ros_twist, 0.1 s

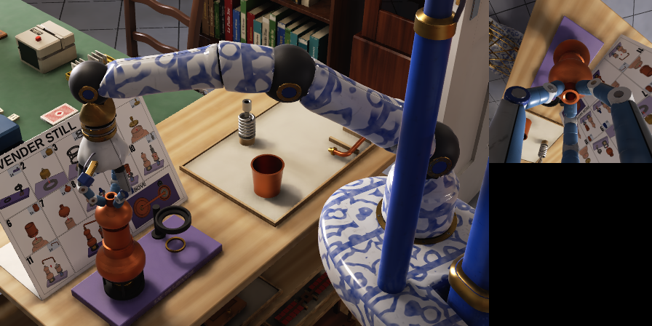R 292 548 261, -2 -1 -100, 93 36 -2, 18, tips 0 -17 146, 15 8 146, -15 9 145. Base. Camera -781 841 1221, 68 -37 -63, -48 -88 0

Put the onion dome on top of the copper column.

twist: {linear: {x: 0.001, y: 0.004, z: -0.025}, angular: {x: 0.00, y: 0.00, z: 0.00}}
gripper: {position: 0.003}
thumb: {thumb_x: 0.000, thumb_y: 0.000, thumb_z: 0.000}
index: {index_x: 0.000, index_y: 0.000, index_z: 0.000}
middle: {middle_x: 0.000, middle_y: 0.000, middle_z: 0.000}
cmd_vel: {linear: {x: 0.000, y: 0.000}, angular: {z: 0.00}}
